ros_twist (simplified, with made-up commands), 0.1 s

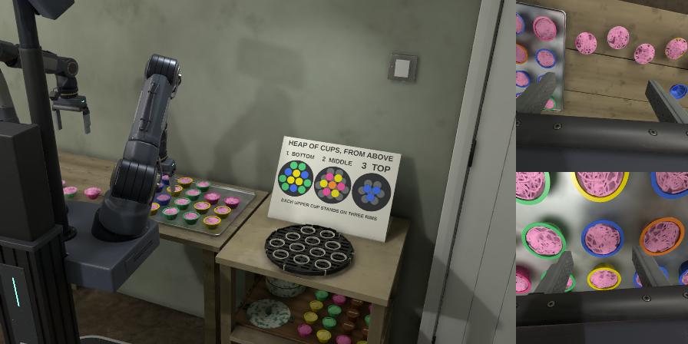R 456 -73 825, 17 -1 -99, 3 100 0, 72. L 411 252 1031, 0 0 -100, 0 100 0, 110. Base. Camera -1057 -903 1644, 87 27 -41, 30 -95 2

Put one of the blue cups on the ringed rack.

right_twist: {linear: {x: 0.000, y: 0.000, z: 0.000}, angular: {x: 0.00, y: 0.00, z: 0.00}}
right_gripper: {position: 0.072}
left_twist: {linear: {x: 0.000, y: 0.000, z: 0.000}, angular: {x: 0.00, y: 0.00, z: 0.00}}
left_gripper: {position: 0.110}
cmd_vel: {linear: {x: 0.000, y: 0.000}, angular: {z: 0.00}}
